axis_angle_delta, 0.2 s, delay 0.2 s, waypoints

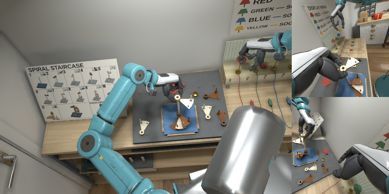R 501 -213 1083, -14 31 -94, 91 42 0, 16, tips 15 25 124, 16 69 125, 7 43 74. L 483 71 1026, -37 -17 -91, -42 91 0, 7, tips 16 -30 124, 16 -60 125, 7 -45 63. Base. Camera -28 191 1953, 51 0 -86, -24 -96 -14

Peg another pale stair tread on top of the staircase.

right position: 0.0 0.1 0.0; rotation: -0.38 -0.55 -0.74 0.2; gripper: 1.7; thumb: 0.0 0.0 0.0; index: 0.1 0.0 0.0; middle: 0.0 0.0 -0.1
left position: 0.2 -0.2 -1.0; rotation: -0.32 0.59 0.75 2.7; gripper: 0.0; thumb: 0.0 -1.6 -0.5; index: 0.2 1.4 -0.5; middle: 0.0 0.0 0.0
base: 0.0 0.0 0.0
